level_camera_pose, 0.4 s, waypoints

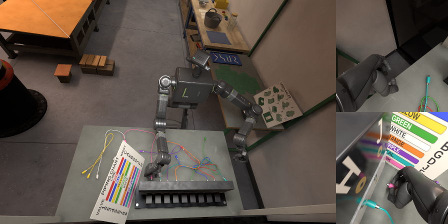R 62 1164 233, 22 91 -34, -97 24 3, 2, tips 16 35 106, 18 57 108, 7 46 62, -10 43 56, -22 42 51. L 706 1093 353, -18 94 -30, -97 -12 21, 14, tips 17 -27 106, 17 -68 108, 6 -43 74, -10 -40 66, -22 -39 60. Base. Camera 2057, 12 81 57, 99 -15 0
R516791308522591466403524503002t500500500i500500500m500500500r500500500l500500500 L676773338482594470403488521014t500500500i500500500m500500500r500500500l500500500 B500500500

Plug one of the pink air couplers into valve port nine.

R520780321520593469403515481000t501507496i502490494r500499500l501499501
